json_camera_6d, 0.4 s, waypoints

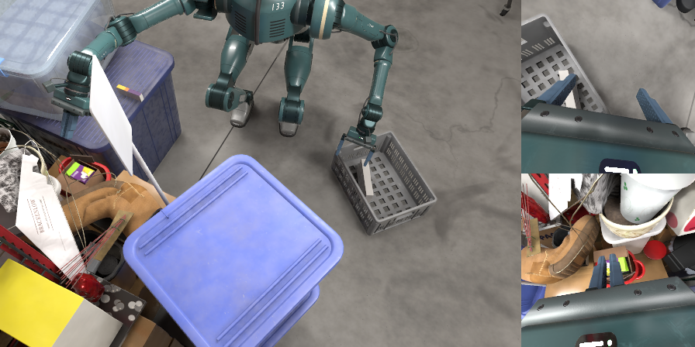R -567 -116 1188, -32 91 24, -90 -38 21, 7. L 372 -65 1661, -26 79 55, -92 -37 11, 110. Camera 1703, 1 -50 -87
{"right": {"position": [-0.567, -0.116, 1.188], "rotation": [-0.282, 0.148, -0.948, -0.903, -0.375, 0.210], "gripper": 0.007}, "left": {"position": [0.372, -0.065, 1.661], "rotation": [-0.293, 0.480, -0.827, -0.921, -0.374, 0.109], "gripper": 0.110}}

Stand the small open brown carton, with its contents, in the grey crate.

{"right": {"position": [-0.566, -0.100, 1.230], "rotation": [-0.315, 0.172, -0.933, -0.890, -0.396, 0.227], "gripper": 0.061}, "left": {"position": [0.373, -0.065, 1.661], "rotation": [-0.293, 0.480, -0.827, -0.921, -0.374, 0.109], "gripper": 0.109}}
